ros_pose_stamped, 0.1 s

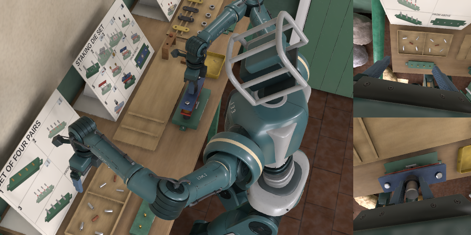R 357 -156 128, 0 0 -100, 16 -99 0, 35. L 411 436 282, 0 0 -100, 0 -100 0, 110. Base. Camera -191 1102 1608, 28 -57 -77, -89 -46 2
right_pose: {position: {x: 0.3566, y: -0.1560, z: 0.1275}, orientation: {x: -0.997, y: -0.081, z: -0.002, w: 0.000}}
right_gripper: {position: 0.0352}
left_pose: {position: {x: 0.4112, y: 0.4364, z: 0.2823}, orientation: {x: -1.000, y: 0.000, z: 0.000, w: 0.000}}
left_gripper: {position: 0.1100}
base: {forward: 0.0000, left: 0.0000, turn_left: 0.000}

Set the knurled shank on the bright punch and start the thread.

right_pose: {position: {x: 0.3563, y: -0.1559, z: 0.1267}, orientation: {x: -0.998, y: 0.065, z: -0.002, w: 0.000}}
right_gripper: {position: 0.0000}
left_pose: {position: {x: 0.4113, y: 0.4364, z: 0.2822}, orientation: {x: -1.000, y: -0.001, z: 0.000, w: 0.000}}
base: {forward: 0.0000, left: -0.0002, turn_left: 0.000}
